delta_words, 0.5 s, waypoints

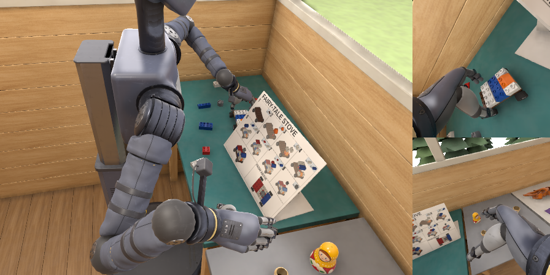R 117 580 393, 24 71 66, 94 0 -34, 96, tips 15 -12 123, 21 106 124, 4 106 125, -13 107 122, -28 104 102. L 214 868 1180, -2 97 23, -99 1 -12, 73, tips 15 -2 124, 23 -90 125, 6 -90 125, -10 -41 61, -22 -40 55. Base. Camera 1723, 3 67 74, 100 -5 0

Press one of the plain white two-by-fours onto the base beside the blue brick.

R right 0t500500500 L left 42 down 3 near 5 tipnear 13 tipright 1 close 1t501499500i501499500m500499500r500500504l500500503
